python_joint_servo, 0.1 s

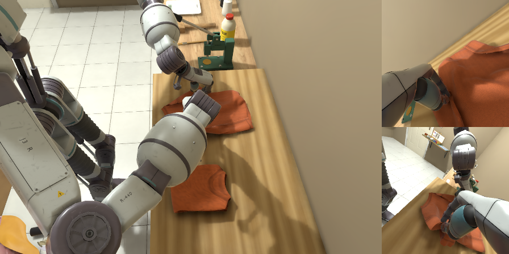R joints 58 53 -77 113 85 -52 -40, 481 -99 101, -1 0 -100, -1 100 0, 0, tips 22 52 151, 30 70 154, 6 67 152. L joints 58 43 -91 115 13 -84 90, 539 123 23, 1 12 -99, -99 -17 -3, 0, tips 20 -55 151, 28 -66 154, 6 -61 154. Torso joints 568. Base. Camera 437 -731 922, 4 60 -80, 100 -7 0
right.servo_j([1.018, 0.925, -1.342, 1.974, 1.491, -0.908, -0.704])
right.gripper.move(0.000)
right.move_thumb(0.022, 0.052, 0.151)
right.move_index(0.030, 0.070, 0.154)
right.move_middle(0.006, 0.067, 0.152)
left.servo_j([1.013, 0.743, -1.590, 2.011, 0.226, -1.470, 1.577])
left.gripper.move(0.000)
left.move_thumb(0.020, -0.055, 0.151)
left.move_index(0.028, -0.066, 0.154)
left.move_middle(0.006, -0.061, 0.154)
torso.move(0.568)
base.move(0.000, 0.000, 0.000)

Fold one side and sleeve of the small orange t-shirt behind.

right.servo_j([1.006, 0.925, -1.344, 1.960, 1.491, -0.899, -0.723])
right.move_thumb(0.025, 0.075, 0.141)
right.move_index(0.029, 0.051, 0.146)
right.move_middle(0.006, 0.062, 0.150)
left.servo_j([1.004, 0.757, -1.580, 2.010, 0.231, -1.430, 1.588])
left.gripper.move(0.001)
left.move_thumb(0.025, -0.080, 0.140)
left.move_index(0.029, -0.047, 0.146)
left.move_middle(0.007, -0.053, 0.150)
